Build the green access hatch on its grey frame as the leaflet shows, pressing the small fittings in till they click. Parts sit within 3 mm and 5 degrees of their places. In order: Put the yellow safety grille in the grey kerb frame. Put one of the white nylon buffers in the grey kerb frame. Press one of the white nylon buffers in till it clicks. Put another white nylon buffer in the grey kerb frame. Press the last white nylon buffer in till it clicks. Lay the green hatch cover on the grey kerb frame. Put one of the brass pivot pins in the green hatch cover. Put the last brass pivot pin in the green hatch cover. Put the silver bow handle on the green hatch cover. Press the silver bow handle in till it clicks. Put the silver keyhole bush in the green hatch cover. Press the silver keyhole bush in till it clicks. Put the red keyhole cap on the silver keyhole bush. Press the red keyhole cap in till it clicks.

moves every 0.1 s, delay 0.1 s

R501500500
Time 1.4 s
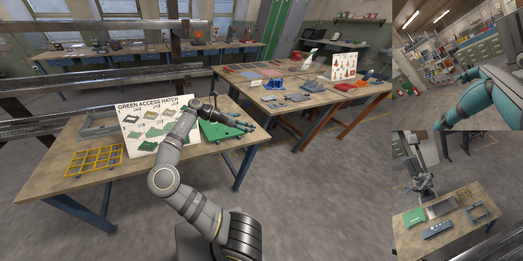C541 R552581358592527527529496404081t513490603i518589604m503590605e477590298 E485542

R501497500
R501491500e500491500
R501481501e500482500
R501473501e500474500
R501467501e501470501
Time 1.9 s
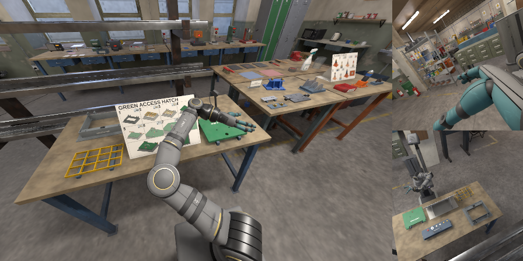C541 R552581358592526527529496404081t513490603i518589604m503590605e478590298 E485542

R501467500e501470500
R501470500e501472500
R501474500e500474500
R500478501e499475500
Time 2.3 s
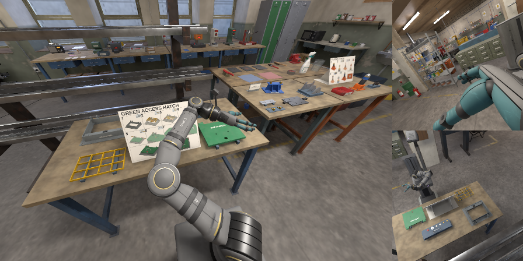C541 R552580358592527527529496404081t513490603i518589604m503590605e478589298 E485542

R501485501e498480499
hold
hold
R501499500
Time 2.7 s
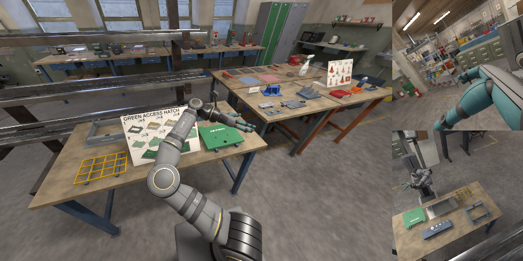C541 R552582358592527527529496405081t513490603i518589604m503590605e477590298 E485542

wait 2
E503501
E519509
E542520
E558528
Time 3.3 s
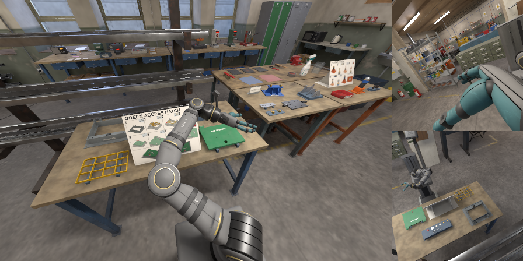C542 R555582357593526525527496404081t513490603i518589604m503590605e479590298 E486542

E554526
hold
hold
hold
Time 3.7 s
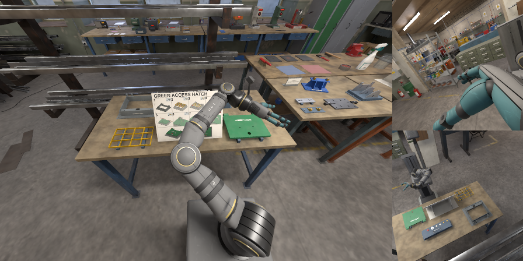C548 R581580344596526505506496400081t513490603i518589604m503590605e494588303 E499548

hold
hold
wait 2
R501487500t500504501i500496501m500495500
R501475500t500510503i500494502m500496501
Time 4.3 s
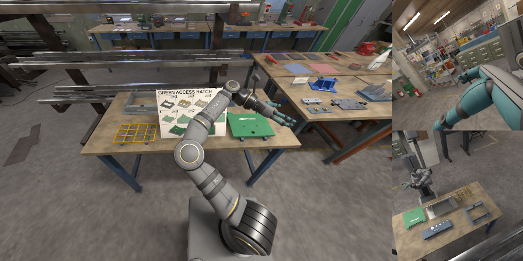C548 R583579342596526503504496400081t513490603i518589604m503590605e495588303 E500549

R501466500t500501500i500499500m500498500
R501466500t500507502i500496501m500498500
R501474500t500519502i499487502m500494500
Rt500502501i500501500m500500499
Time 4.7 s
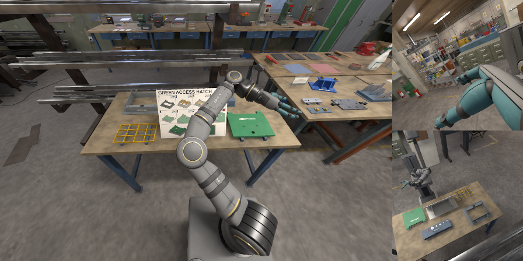C548 R583569342596527503504496400075t513496605i518582606m503585605e497585303 E500549

Rt500510501i500499500m500497500
Rt500488498i501510498m500502500
hold
Rt500490498
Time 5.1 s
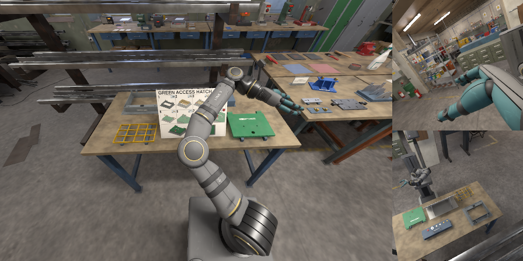C548 R583567342596527503504496400068t512501606i518581607m503583605e498583303 E500549

Ri500502499
hold
R502500501
hold
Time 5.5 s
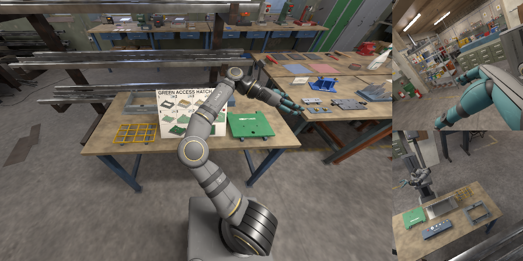C548 R583567342596526503504496400076t512494605i518582606m503584606e498583303 E500549

hold
hold
hold
B501503500
B502508500
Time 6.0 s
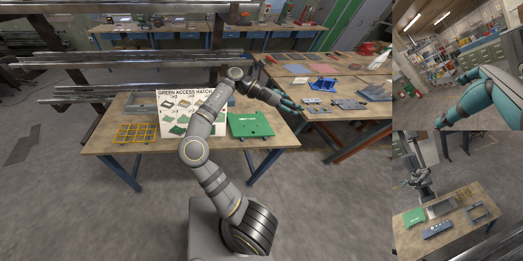C548 R583567342596527503504496400076t512494605i518581607m503584606e499583304 E500549

B503513500
B505519501
B506524501
B507529501
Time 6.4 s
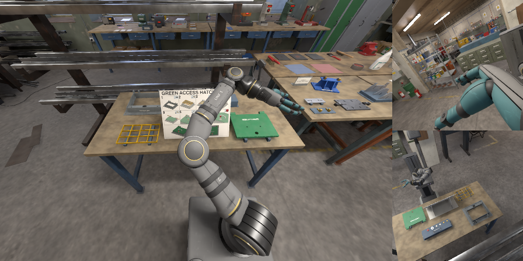C548 R583567342596527503504496400076t512494605i518581607m503584606e499584304 E500549

B509535501
B510540501
B511544501
B512548501
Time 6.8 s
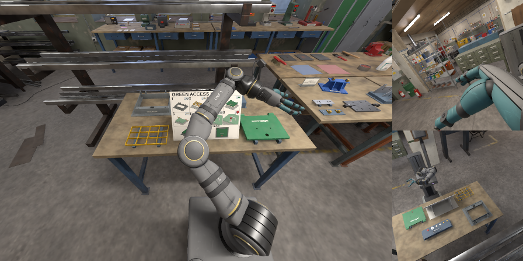C548 R583567342596527503504496400076t512494605i518581607m503584606e501583303 E500549

B513552502
B514556502
B515560502
B516563502
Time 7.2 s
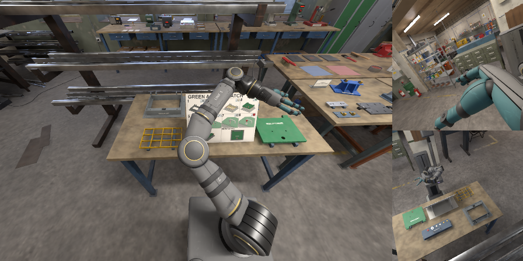C548 R583567342596527503504496400076t512494605i518582607m503584606e502583303 E500549

B516565502
B516567502
B517569502
B518571502
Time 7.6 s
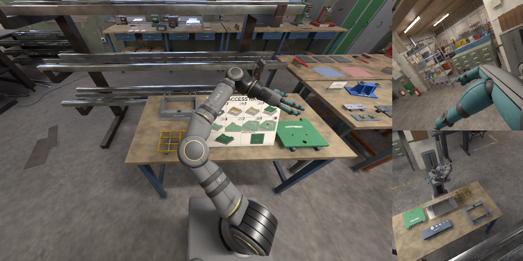C548 R583567342596527503504496400076t512494605i518582606m503584606e502583303 E500549

B518572502
B518572502
B518572502
B518572502
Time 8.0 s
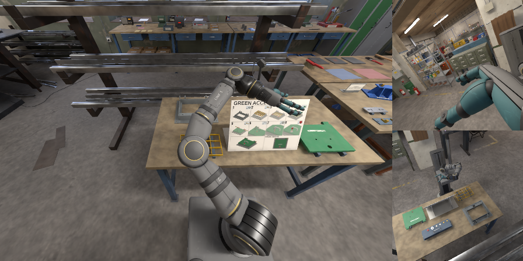C548 R583567342596526503504496400077t512494605i518582606m503584606e503583303 E500549

B518571502
B517569502
B517568502
B517566502
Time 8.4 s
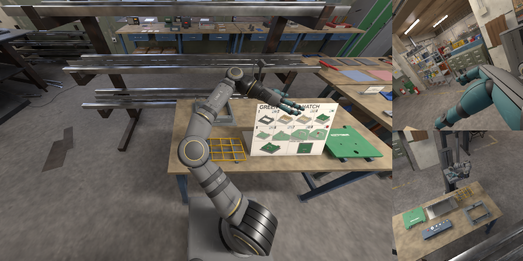C548 R583567342596526503504496400077t512494605i518582606m503584606e502583303 E500549

B516563502
B515560502
B514557501
B513554501
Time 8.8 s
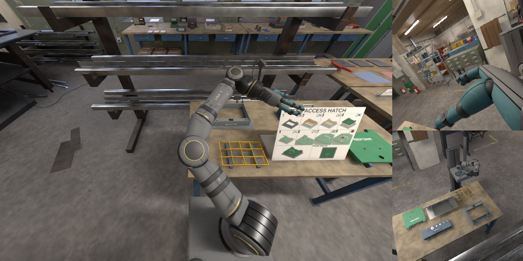C548 R583567342596526503504496400077t512494605i518583606m503584606e502583303 E500549

B512550502
B511546502
B510541501
B509536501
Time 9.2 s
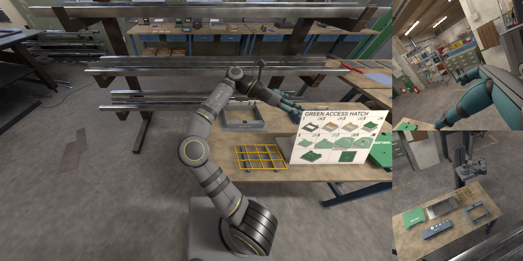C548 R583567342596526503504496400077t512494605i518583606m503584606e501583303 E500549

B508531501
B507526501
B506521500
B504515500
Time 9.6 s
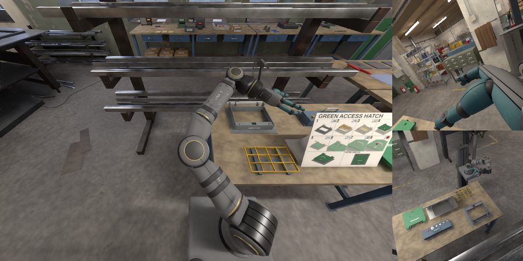C548 R584567342596526503504496400077t512494605i518583606m503584606e500583303 E500549

B502509500
B501504500
B500502497
B500504492
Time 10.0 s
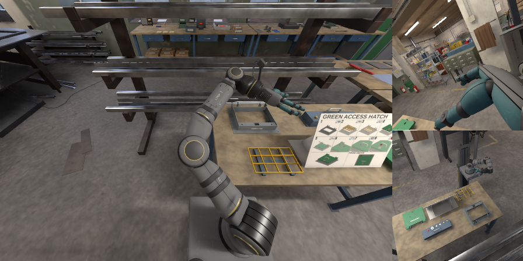C548 R584567342596527503504496400077t512494605i518583606m503584606e499583304 E500549

B500508485
B500511478
B500514471
B501517464
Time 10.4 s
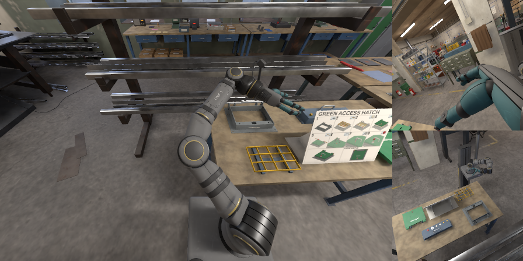C548 R583567342596526503504496400077t512494605i518583606m503584606e499583303 E500549

B501521458
B501524452
B501526446
B502529441
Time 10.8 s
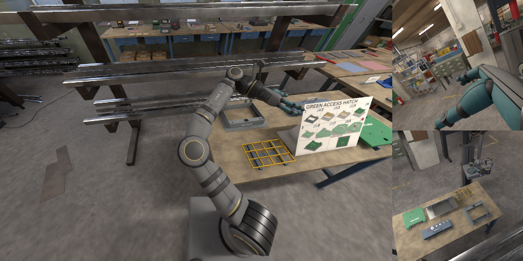C548 R583567342596527503504496400077t512494605i518583606m503584606e499583303 E500549

B502531437
B502533433
B502535428
B502537424
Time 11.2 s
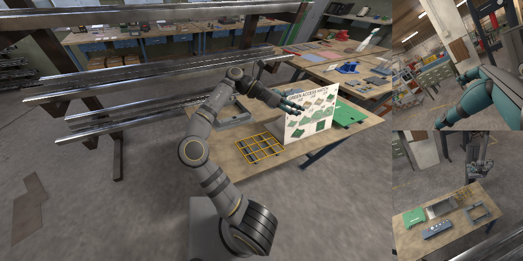C548 R583567342596527503504496400077t512494605i518583606m503584606e499583303 E500549

B503539422
B503540420
B503540417
B503541416
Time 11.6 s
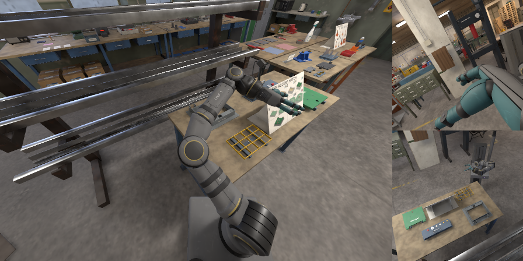C548 R583567342596526503504496400077t512494605i518583606m503584606e499583302 E500549

B503542415
B503542415
B504541415
B504541416
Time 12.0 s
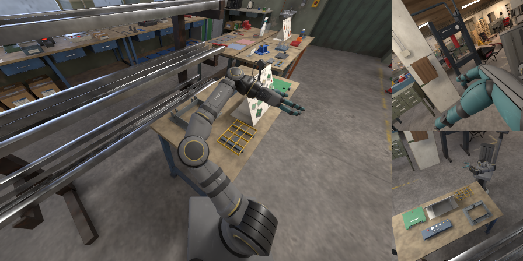C548 R583567342596526503504496400077t512494605i518583606m503584606e499583303 E500549

B503540418
B502539420
B502538423
B503536426
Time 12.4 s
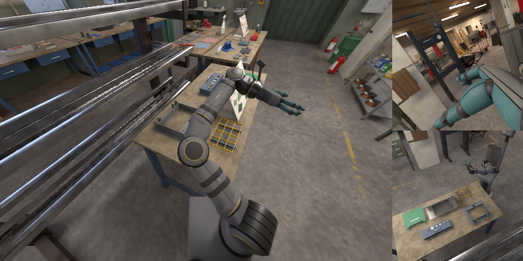C548 R583567342596527503504496400077t512494605i518583606m503584606e499583303 E500549

B503535429
B502533433
B502530438
B501528443
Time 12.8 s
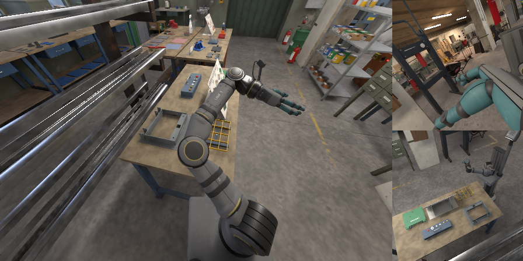C548 R583567342596526503504496400077t512494605i518583606m503584606e499583303 E500549

B501526448
B501523454
B501519460
B501516466
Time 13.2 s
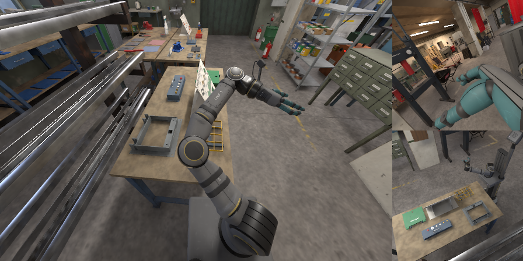C548 R583567342596526503504496400077t512494605i518583606m503584606e499583303 E500549

B500514472
B500511479
B500507486
B500503493
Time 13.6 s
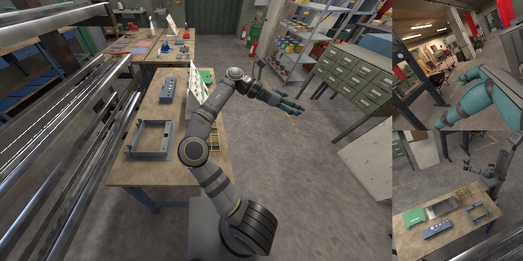C548 R583567342596526503504496400077t512494605i518583606m503584606e499583304 E500549

hold
hold
hold
R499490502502503500500
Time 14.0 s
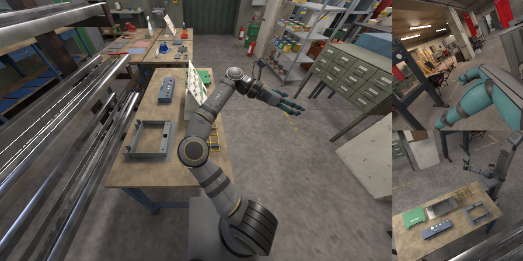C548 R583567342596527503504496400077t512494605i518583606m503584606e499583304 E500549

R496481503504506500500
R492478507507511500500
R488482510509515499500
R486490510511518499500
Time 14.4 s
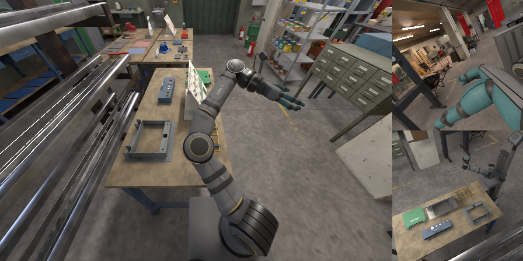C548 R581561344596526497496501400077t512494605i518583606m503584606e503582307 E500549

R489496508509515499500e532517529
R493499505e521521522
hold
hold
